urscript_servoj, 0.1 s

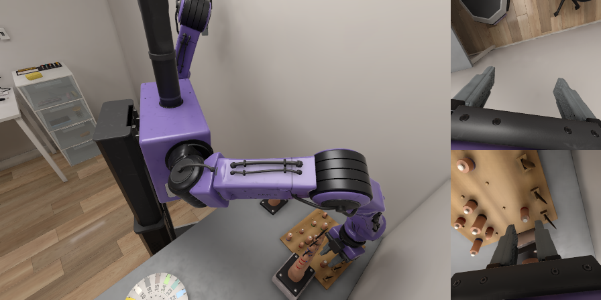R joints 120 31 6 88 129 55 -13, 470 -390 76, -21 -2 -98, 8 -100 0, 29. L joints 161 -17 -82 92 67 -128 -32, 250 500 598, 0 0 -100, 0 100 0, 94. Torso joints 786. Base. Camera 45 -566 816, 22 72 -66, 96 -28 1
servoj([2.0903, 0.5427, 0.1039, 1.5279, 2.2504, 0.9664, -0.2275]) # right
rq_move(175) # right
servoj([2.8061, -0.3005, -1.4351, 1.5978, 1.1759, -2.2277, -0.5546]) # left
rq_move(0) # left
set_torso([0.786])
set_base([0.000, 0.000, 0.0000])

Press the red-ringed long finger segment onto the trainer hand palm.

servoj([2.0921, 0.5432, 0.1032, 1.5295, 2.2493, 0.9655, -0.2283]) # right
servoj([2.8065, -0.3015, -1.4353, 1.5985, 1.1758, -2.2280, -0.5546]) # left
set_base([0.000, 0.000, 0.0003])
